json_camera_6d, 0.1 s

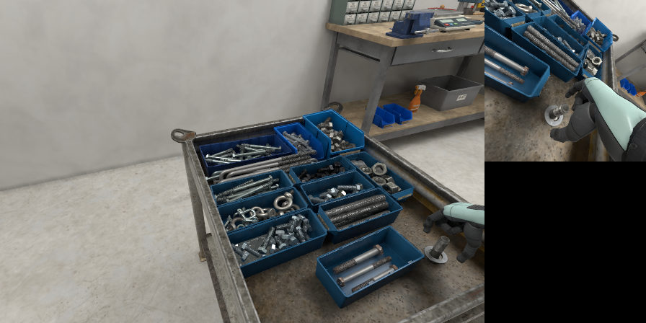R 476 190 623, -4 82 57, -36 -54 76, 47, tips 16 4 125, 15 89 125, 7 43 74, -10 40 66, -22 40 59. Camera 589, -1 -81 -59
{"arm": {"position": [0.476, 0.190, 0.623], "rotation": [-0.931, 0.173, -0.322, -0.362, -0.543, 0.757], "gripper": 0.047, "thumb": [0.016, 0.004, 0.125], "index": [0.015, 0.089, 0.125], "middle": [0.007, 0.043, 0.074], "ring": [-0.010, 0.040, 0.066], "little": [-0.022, 0.040, 0.059]}}

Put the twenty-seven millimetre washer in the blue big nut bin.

{"arm": {"position": [0.478, 0.190, 0.624], "rotation": [-0.902, -0.001, -0.431, -0.363, -0.540, 0.759], "gripper": 0.047, "thumb": [0.016, 0.004, 0.125], "index": [0.016, 0.089, 0.125], "middle": [0.007, 0.043, 0.074], "ring": [-0.010, 0.040, 0.066], "little": [-0.021, 0.039, 0.060]}}
